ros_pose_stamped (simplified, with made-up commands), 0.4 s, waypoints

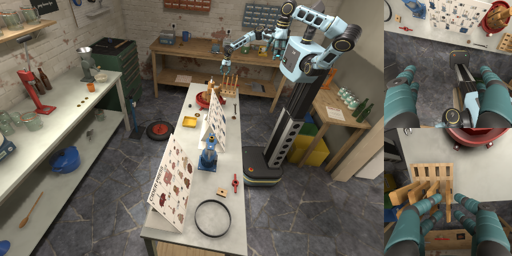R 472 -407 208, 0 0 -100, 97 -24 0, 21, tips 19 -19 131, 19 19 131, -19 19 131, -19 -19 131. L 369 257 645, 0 0 -100, 0 -100 0, 112, tips 19 66 131, 19 -66 131, -19 -66 131, -19 66 131. Base. Camera 875 1337 1022, -5 -75 -66, -100 2 6
right_pose: {position: {x: 0.4716, y: -0.4068, z: 0.2079}, orientation: {x: -0.786, y: -0.618, z: 0.001, w: 0.002}}
right_gripper: {position: 0.0212}
right_thumb: {thumb_x: 0.0187, thumb_y: -0.0185, thumb_z: 0.1313}
right_index: {index_x: 0.0186, index_y: 0.0189, index_z: 0.1314}
right_middle: {middle_x: -0.0186, middle_y: 0.0186, middle_z: 0.1310}
right_ring: {ring_x: -0.0186, ring_y: -0.0185, ring_z: 0.1308}
left_pose: {position: {x: 0.3688, y: 0.2572, z: 0.6453}, orientation: {x: -1.000, y: 0.000, z: 0.001, w: 0.000}}
left_gripper: {position: 0.1117}
left_thumb: {thumb_x: 0.0186, thumb_y: 0.0661, thumb_z: 0.1311}
left_index: {index_x: 0.0186, index_y: -0.0661, index_z: 0.1310}
left_middle: {middle_x: -0.0186, middle_y: -0.0661, middle_z: 0.1310}
left_ring: {ring_x: -0.0186, ring_y: 0.0661, ring_z: 0.1310}
base: {forward: 0.0000, left: 0.0000, turn_left: 0.000}

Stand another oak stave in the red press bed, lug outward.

right_pose: {position: {x: 0.4717, y: -0.4033, z: 0.1743}, orientation: {x: -0.784, y: -0.621, z: 0.000, w: 0.000}}
right_gripper: {position: 0.0214}
right_index: {index_x: 0.0186, index_y: 0.0187, index_z: 0.1306}
right_middle: {middle_x: -0.0186, middle_y: 0.0184, middle_z: 0.1310}
right_ring: {ring_x: -0.0186, ring_y: -0.0184, ring_z: 0.1308}
left_pose: {position: {x: 0.3686, y: 0.2580, z: 0.6452}, orientation: {x: -1.000, y: 0.000, z: 0.000, w: 0.000}}
left_ring: {ring_x: -0.0186, ring_y: 0.0662, ring_z: 0.1310}
base: {forward: -0.0001, left: 0.0000, turn_left: 0.000}
